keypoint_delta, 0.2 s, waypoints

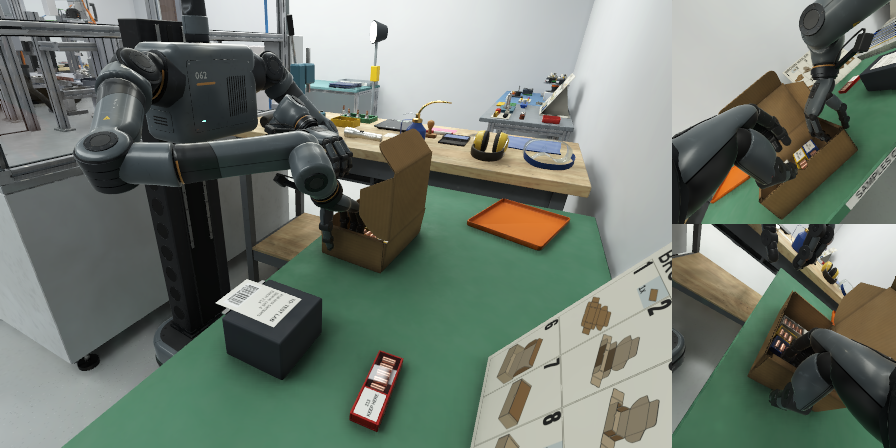R 16 405 738, 1 100 0, 62 -1 78, 37, tips 17 21 124, 26 74 125, 6 74 125, -15 74 121. L -2 302 890, 31 90 -32, -64 44 63, 27, tips 17 -25 123, 25 -69 124, 6 -69 124, -15 -69 121. Base. Camera 1275, 1 44 90, 100 -3 0

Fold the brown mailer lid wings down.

R499487500496499495505499507t500496500i501503500m500503500r499503500 L532497550510497496518485493t500504500i500498500m500498500r500498500 B500500500
